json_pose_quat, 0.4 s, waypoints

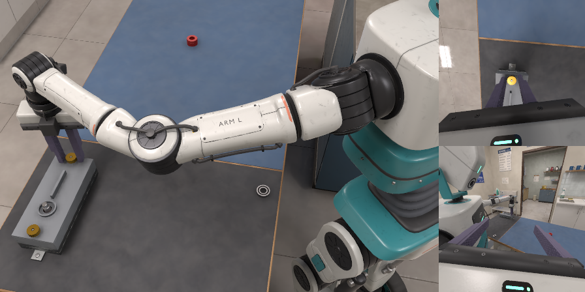R 275 -197 428, 16 97 -19, 97 -19 -16, 128. L 414 673 77, 0 0 -100, -43 -90 0, 34. Base. Camera -312 654 883, 57 -29 -77, -46 -89 0
{"right": {"position": [0.275, -0.197, 0.428], "rotation": [0.451, -0.628, -0.449, -0.448], "gripper": 0.128}, "left": {"position": [0.414, 0.673, 0.077], "rotation": [0.001, 0.975, -0.221, -0.001], "gripper": 0.034}, "base": [0.000, 0.000, 0.000]}

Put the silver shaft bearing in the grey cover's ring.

{"left": {"position": [0.398, 0.650, 0.106], "rotation": [0.007, 0.970, -0.243, 0.025]}}
